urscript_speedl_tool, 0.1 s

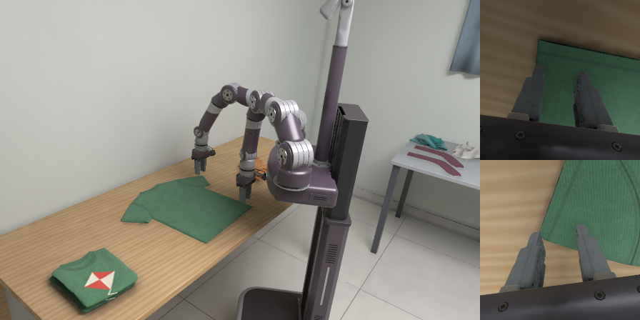R -150 871 1781, 0 100 0, -54 0 -84, 38. L 84 867 1513, 0 100 0, -53 0 -85, 35. Base. Camera 920, 3 41 91, 100 -7 0

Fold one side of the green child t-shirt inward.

speedl(in_tool([0.003, 0.012, 0.058, 0.00, 0.00, 0.00]), a=5) # right
rq_move(153) # right
speedl(in_tool([0.006, -0.019, 0.071, 0.00, 0.00, 0.00]), a=5) # left
rq_move(160) # left
set_base([0.000, 0.000, 0.00])
